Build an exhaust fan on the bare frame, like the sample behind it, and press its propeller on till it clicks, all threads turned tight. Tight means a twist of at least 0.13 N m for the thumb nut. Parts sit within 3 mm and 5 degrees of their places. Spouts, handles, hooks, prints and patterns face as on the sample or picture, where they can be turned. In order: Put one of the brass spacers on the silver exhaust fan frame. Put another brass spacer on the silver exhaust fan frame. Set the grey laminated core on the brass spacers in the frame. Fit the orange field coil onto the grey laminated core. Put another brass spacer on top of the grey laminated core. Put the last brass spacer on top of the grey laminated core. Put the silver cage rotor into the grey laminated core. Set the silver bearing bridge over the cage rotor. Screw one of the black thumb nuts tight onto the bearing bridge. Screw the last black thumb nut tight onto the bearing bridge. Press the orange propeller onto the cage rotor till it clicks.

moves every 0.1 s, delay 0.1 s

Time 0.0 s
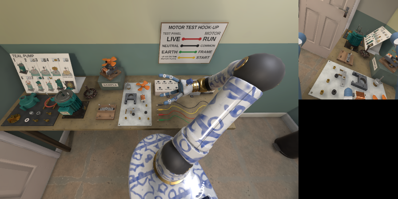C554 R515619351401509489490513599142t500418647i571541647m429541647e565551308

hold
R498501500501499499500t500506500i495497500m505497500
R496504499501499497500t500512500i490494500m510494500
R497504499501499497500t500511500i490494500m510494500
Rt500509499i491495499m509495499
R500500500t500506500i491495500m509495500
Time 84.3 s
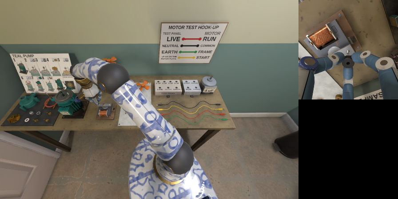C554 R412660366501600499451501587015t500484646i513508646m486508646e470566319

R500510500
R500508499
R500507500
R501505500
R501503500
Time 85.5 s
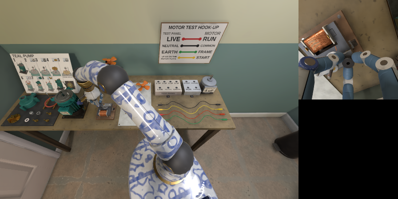C554 R413665365500600499451501587017t500485645i514509646m485509646e470566319

R508498500t500497500i501498499m499498499
R503499517t500497500i499496498m499499499
R497500520
R493500511501500500500i494501497
R484500497i496500498
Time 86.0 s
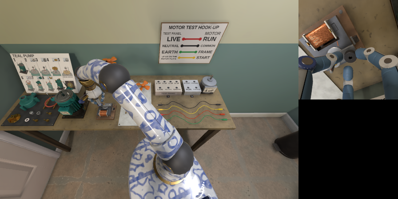C554 R414665368501600499451501587024t500480646i518510647m483510646e469568321

R479500488i499500500
R494501485t500505499
R514500486500500500500t500505499
R520499492t500501500i501500500
R514500501m502494499
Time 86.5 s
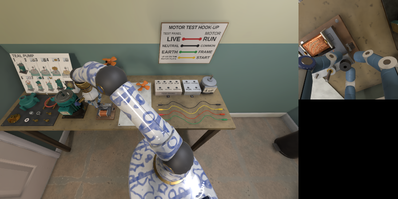C554 R412665363500600500451500587026t500481646i516510646m481516647e470565318

R506500516t500499500m502495499
R500500524m500498500
R490501513m500499500
R481500495i496501499
R483499486m500501500
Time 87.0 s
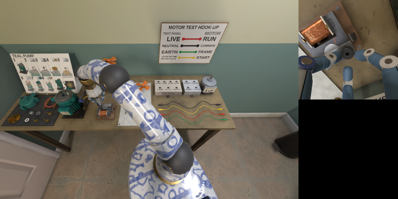C554 R412665368501600499451501587027t500476647i518510646m482509646e468570320

R493501487
R511500487
R521500488
R516500503m501495499
R505500519t500499500m502494498
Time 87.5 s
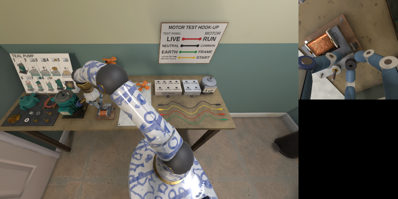C554 R414665362500600500451500587026t500480646i517511646m481513647e470565318

R497500521i499501500m500498499
R493500512m500499500
R484500497
R479500487t500501500
R494500484
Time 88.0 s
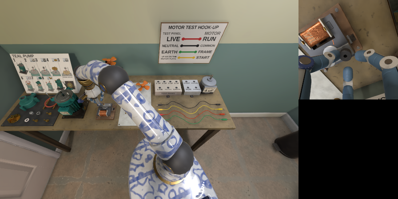C554 R410665367501600499450501587029t500475647i518511646m482510646e467570320

R514500486t500503499
R520499493t500501500m499498500
R514500501m501495499
R506501515m501496499
R500500524t500499500i499500500m501499500
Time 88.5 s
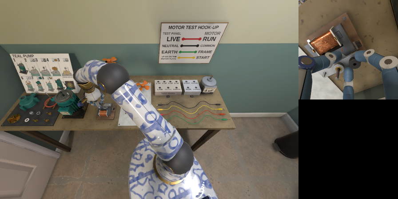C554 R415665364500600500450500587027t500479646i520510647m481511647e470566319

R490501513
R480501495
R484499486
R494500487t500505499
R511500487
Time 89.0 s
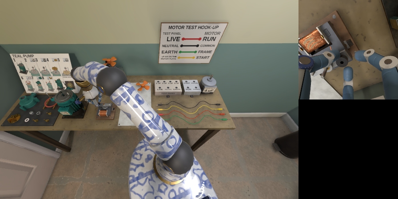C554 R409665365501600500451501587027t500478646i518511647m482510647e467569319

R521500488m500499500
R516500503m501495499
R505500520t500499500m501496499
R497500521i499501500
R493500512
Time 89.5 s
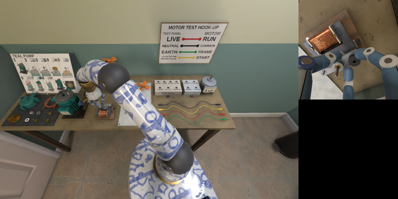C554 R415665367500600500450500587029t500479646i522509647m481511647e470567321

R484500497m500501500
R479500488t500501500m500501500
R493500491t500504499
R512500497
R514499500
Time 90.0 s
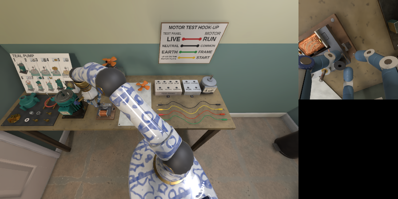C554 R410665366501600500451501587028t500478647i519511647m481511647e468568319

hold
hold
R506500491
R510500486
R507499501
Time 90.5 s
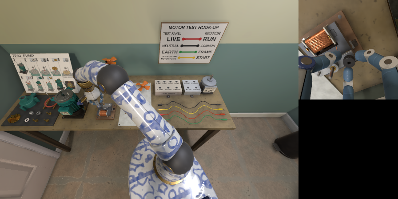C554 R414665363500600500451500587027t500479646i519511647m481511647e470564318

R502500520
R497501520
R492501511
R483500497
R479499488
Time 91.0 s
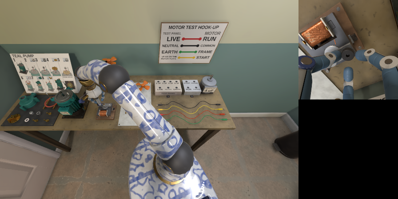C554 R412665368501600499451501587029t500477647i519511647m481511647e468570321

R494500484
R515500485
R520499493
R514500502m502494499
R506500516m501496499
